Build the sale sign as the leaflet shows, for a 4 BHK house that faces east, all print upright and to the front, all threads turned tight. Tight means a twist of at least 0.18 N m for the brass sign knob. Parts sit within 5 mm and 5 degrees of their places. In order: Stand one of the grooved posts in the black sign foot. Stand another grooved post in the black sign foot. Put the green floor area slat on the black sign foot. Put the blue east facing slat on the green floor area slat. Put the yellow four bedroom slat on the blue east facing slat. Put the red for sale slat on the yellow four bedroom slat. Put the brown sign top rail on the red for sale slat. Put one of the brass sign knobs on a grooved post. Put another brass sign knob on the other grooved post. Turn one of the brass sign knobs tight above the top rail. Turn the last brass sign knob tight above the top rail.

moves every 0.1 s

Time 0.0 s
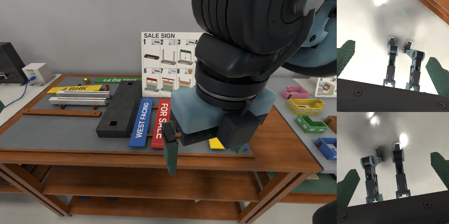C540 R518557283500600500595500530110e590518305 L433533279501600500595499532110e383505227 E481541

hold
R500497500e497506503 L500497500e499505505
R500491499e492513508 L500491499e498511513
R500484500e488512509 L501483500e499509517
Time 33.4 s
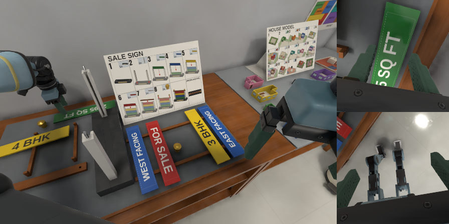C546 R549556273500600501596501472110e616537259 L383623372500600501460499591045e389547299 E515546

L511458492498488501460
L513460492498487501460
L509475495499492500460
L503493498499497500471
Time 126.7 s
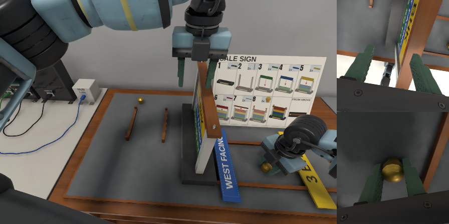C546 R589634305500600500527500404030e628564240 L515559327501600500599499488056e445522311 E515546

L442493491508506499500
L439493491509507499500e433496492
L440493491509507499500
L445493491508506499500
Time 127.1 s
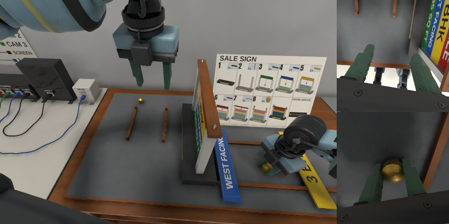C546 R589634305500600500527500404030e628564240 L490556323504599514598499479056e417520308 E515546

L451494493506505499500
L464496495505504500500
L477498497503503500500
L489499498
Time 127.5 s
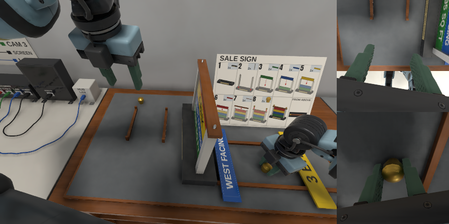C546 R589634305500600500527500404030e628564240 L476555321506598520596499473056e400523303 E515546

hold
hold
hold
R500491500
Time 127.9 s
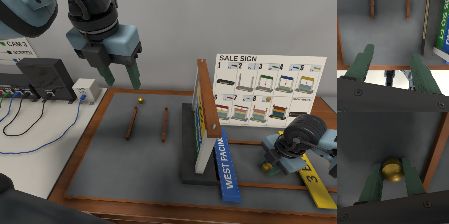C546 R589634305500600500527500404030e628564240 L476555321506598520596499473056e399523302 E515546

R500482500
R500475501
R500474500
R500482500
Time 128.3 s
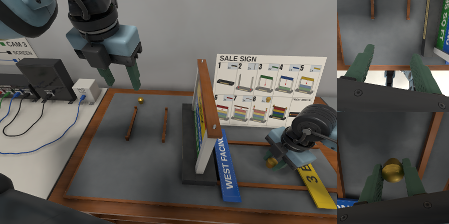C546 R589623305500600500527500404030e629560240 L476555321506598520596500473056e400523302 E515546

R500492500
R500499500
Re501496500
hold
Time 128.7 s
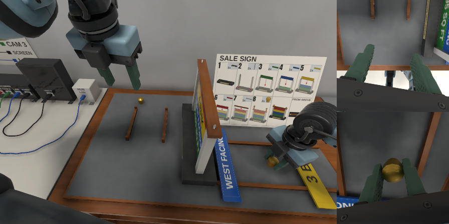C546 R589623305500600500527500404030e629559240 L476555321506598520596500473056e400523302 E515546

hold
B500500499
B499501492
B498504478
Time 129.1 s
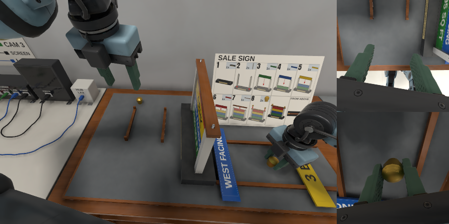C546 R589623305500600500527500404030e629558241 L476555321506598520596500473056e399523301 E515546

B498507461
B497509448
B496511438
B495512432
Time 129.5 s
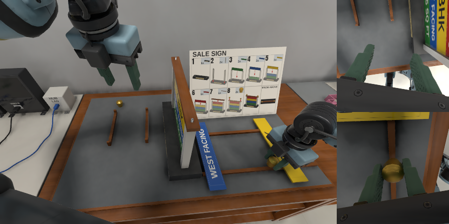C546 R589623305500600500527500404030e629558244 L476555321506598519596500473056e397523300 E515546

B495512430
B496511433
B497510440
L500500501 B497509450
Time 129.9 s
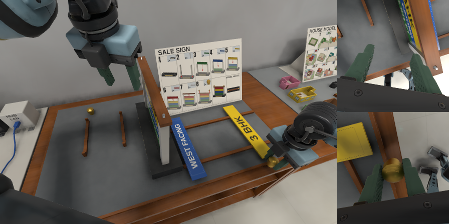C546 R589623305500600500527500404030e629558243 L476555321506598519596500473056e398523300 E515546

B497507462
B498504478
hold
hold
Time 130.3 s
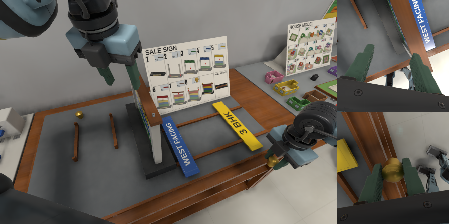C546 R589623305500600500527500404030e630558240 L476554321506598520596500473056e400523302 E515546

hold
hold
hold
L496503502500496500500
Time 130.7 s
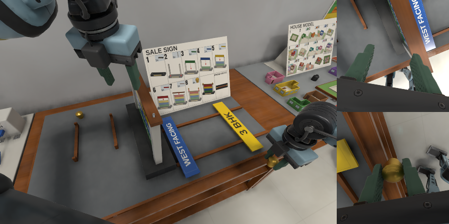C546 R589623305500600500527500404030e629558240 L476555321506598520597499474056e400523302 E515546

L491508506500491499500
L483514511499483498500
L475520515499476497497
L469526519499469497500
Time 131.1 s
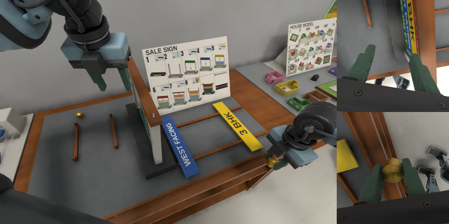C546 R589623305500600500527500404030e629558240 L467562327503598520600496503053e394526300 E515546

L466529521499465497500
L464530522498464497500e479514488
L464530522498463496500e480512487
L464531522499463496500
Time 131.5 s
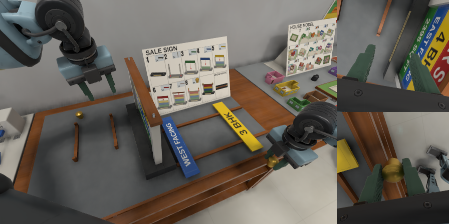C546 R589623305500600500527500404030e629558240 L452575336498599517583492555053e385533295 E515546

L464531522499464497500
L464530522499464497500
L464530522499463497500
L465530522499463497500
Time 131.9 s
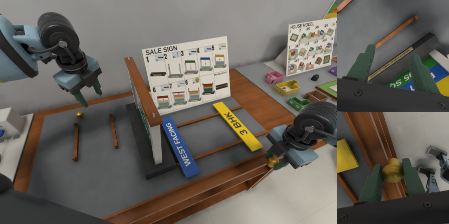C546 R589622305500600500527500404030e630558240 L436588346495599512541491591053e380539291 E515546

L465531521498463497500
L465531521499464496500e495507495
L465530522499464496500
L465530522499464497500
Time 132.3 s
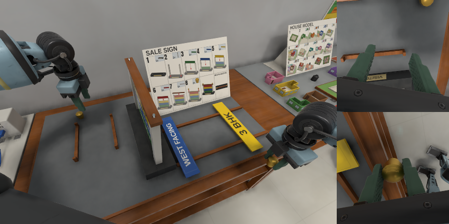C546 R589623305500600500527500404030e629558240 L421602355495600506486493599053e378543290 E515546

L466531522499464497500
L466530522499464497500
L466530521499464497500
L469528520499466497500
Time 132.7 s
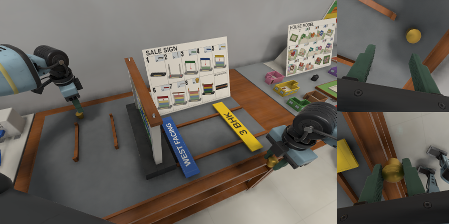C546 R589623305500600500527500404030e629558240 L405615364497600502437497577053e381549292 E515546

L473524518499470497500
L481517514500479498500
L488511509500487499500
L495505504500493499500
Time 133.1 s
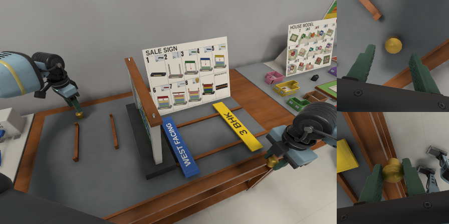C546 R589623305500600500527500404030e629558240 L398622370500600500417500556053e385552295 E515546

L499502501
hold
hold
L500506500
L500514500501501501500
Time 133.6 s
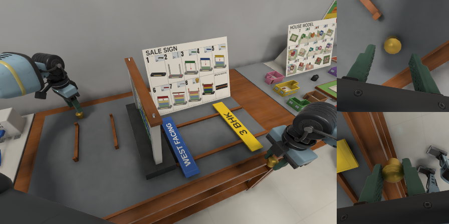C546 R589623305500600500527500404030e629558240 L398623370500600500417500555053e385553295 E515546

L500522500
L500525500
L500521500
L501515500
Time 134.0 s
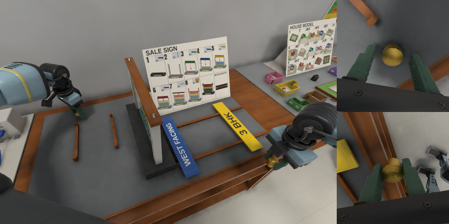C546 R589623305500600500527500404030e629558240 L398633370499600501417499556053e387557296 E515546

L500507500
hold
hold
L500500500500500500460
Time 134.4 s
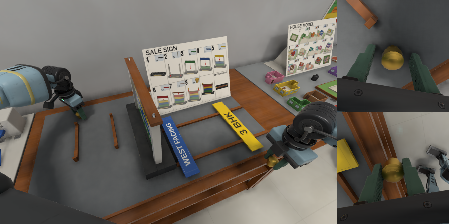C546 R589623305500600500527500404030e629558240 L398635370499600501417499556053e388558296 E515546

L500500500500500500460
L500500500500500500460
L500500500500500500469
hold
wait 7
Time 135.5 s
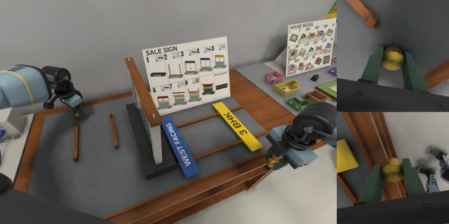C546 R589623305500600500527500404030e629558240 L398635370500600501417499556030e388558296 E515546

R495496500500497500500 L500493500e498493501
R488491500500492500500 L501485501
R477482501500486500500 L504477501500496500500
R467474502500480500500 L508473501500491500500
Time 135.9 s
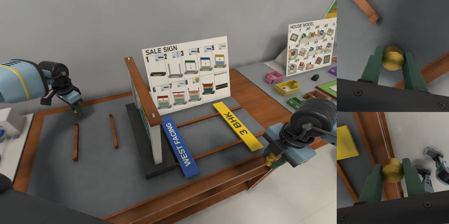C546 R584618305500600500538500407030e628557243 L398628370499600501416499554030e386554296 E515546

R458467502500474500500 L516471502500483500500
R453464501500471500500 L524469503500476500500
R451462501500469500500 L531465504500469500500
R451462502499469500500 L535461504500465500500
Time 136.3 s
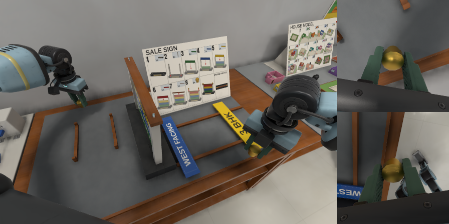C546 R564603306500600500573500431030e621551253 L408615371499600501403499522030e387549297 E515546

R451462502499470500500 L537459504500463500500
R451463502500470501500e468479528 L536459504499463500500
R451462502500469501500e466477526 L536460505500463499500
R451462502500469500500 L537460505500463500500
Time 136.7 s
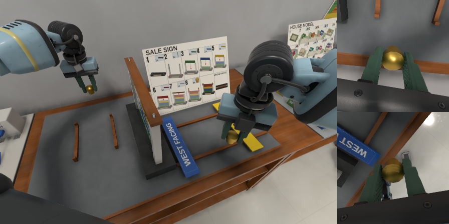C546 R543587307500600500596500471030e607543266 L424597373500600501405500468030e394543302 E515546

R451463501500470500500 L536460504500463500500
R450463502500470500500e458472519 L536459505500462500500
R451463502500470500500e456466515 L536459504500462500500
R451462502500469500500e455467511 L537459504500463500500
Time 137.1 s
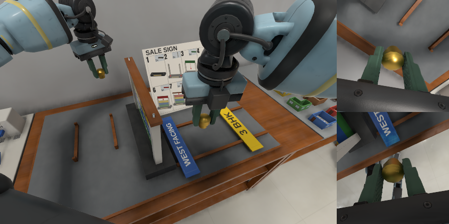C546 R521571308500600499599500517030e589531274 L440580375499600500437500422030e405535307 E515546

R452462501500469501500 L536459504500463500500
R452463502500470501500 L536459505500463500500
R457467502500473500500e454473500 L536459505500463500500
R464474501500478500500 L535462504500465500500
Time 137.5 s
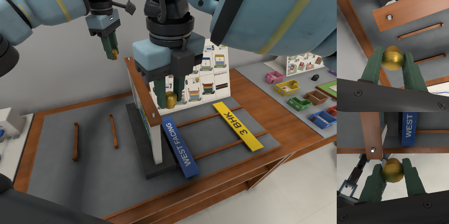C546 R501555308500600499582501558030e568520277 L455562377500600499488499401030e422526311 E515546

R476488501501485501500 L530468503501470500500
R486503500501491501500 L523478502501477501500
R494510501 L514494502500486500500
R498511500500499500500 L507508502500493500500
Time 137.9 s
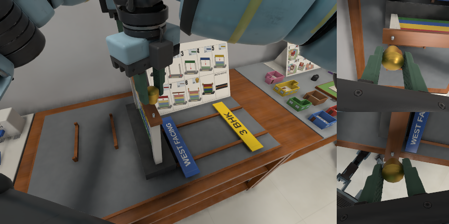C546 R494554309499600500572501570030e561518277 L465552378500600500523500403030e435521311 E515546

R500507500 L502513501500497500500
L500508500
L500503499
hold
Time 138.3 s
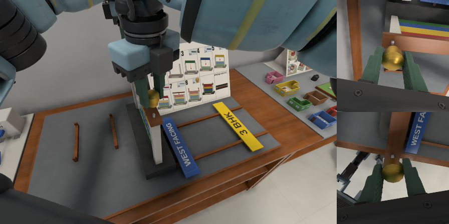C546 R494556309500600499571501570030e562519277 L466556378500600500525500403030e434522311 E515546

hold
hold
R500505500 L500505501
R500510500 L500510501
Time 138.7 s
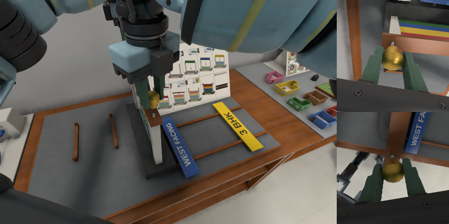C546 R494557309500600499572501570030e562520277 L466558378500600500525500403030e434523312 E515546

R500514500 L500514500500500499500
R500514501 L499514500
R500510500 L499510500
R500505500 L500505500
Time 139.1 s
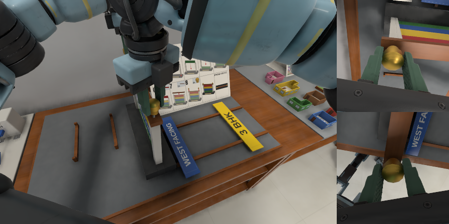C546 R494562309500600499572501570030e563523278 L466563378500600500525500403030e431526312 E515546

R500505500 L501504500
R500507499 L500507500
R500506499 L500507500
R500508500 L500505500
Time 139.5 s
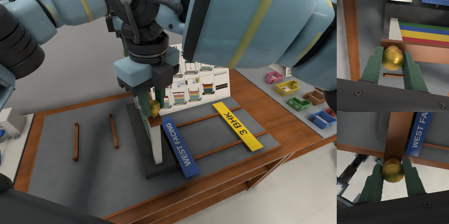C546 R494563309499600500572501570030e563524279 L466565378500600500525500403030e430527313 E515546

R500508501500500499500
R500508501
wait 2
R500502501
R500495501
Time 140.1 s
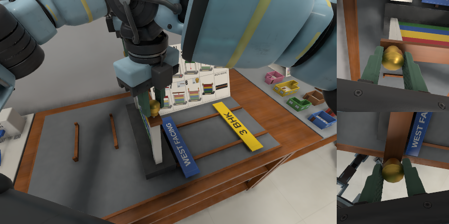C546 R494563309500600500572500570030e563523279 L466565378500600500525500403030e430527313 E515546

R500486501
R500479500
R500484500
R499493500
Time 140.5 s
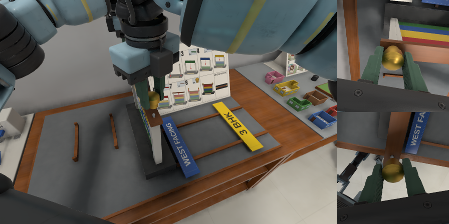C546 R494557309500600500572500570030e562520278 L466565378500600500525500403030e430527313 E515546

R500498501
hold
hold
hold
R500505500
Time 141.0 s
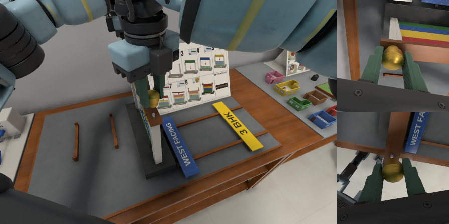C546 R494556309500600500572500570030e561520278 L466565378500600500525500403030e430527312 E515546

R500510500
R500513500
R500513500
R500510500
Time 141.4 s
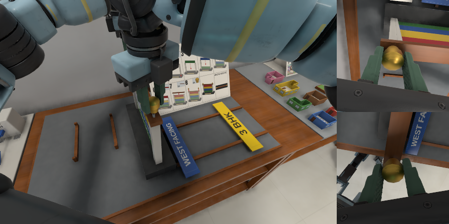C546 R494561309500600500572500570030e562522278 L466565378500600500525500403030e430527312 E515546

R500506500
R499505500
R499507500
R500506500
